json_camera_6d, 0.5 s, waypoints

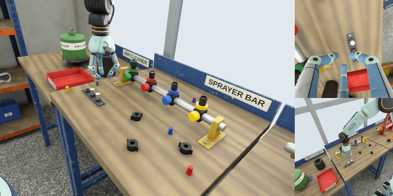R -171 -92 713, -7 86 50, -99 -10 4, 31, tips 0 -23 146, 20 12 146, -20 11 146. Base. Camera 395, 8 -86 -50
{"arm": {"position": [-0.171, -0.092, 0.713], "rotation": [-0.085, 0.494, -0.865, -0.994, -0.105, 0.037], "gripper": 0.031, "thumb": [0.000, -0.023, 0.146], "index": [0.020, 0.012, 0.146], "middle": [-0.020, 0.011, 0.146]}, "base": [0.000, 0.000, 0.000]}

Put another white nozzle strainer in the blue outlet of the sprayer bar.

{"arm": {"position": [-0.218, -0.063, 0.725], "rotation": [-0.101, 0.494, -0.864, -0.992, -0.114, 0.051], "gripper": 0.031, "thumb": [0.000, -0.024, 0.146], "index": [0.021, 0.012, 0.146], "middle": [-0.021, 0.012, 0.146]}, "base": [0.000, 0.000, 0.000]}
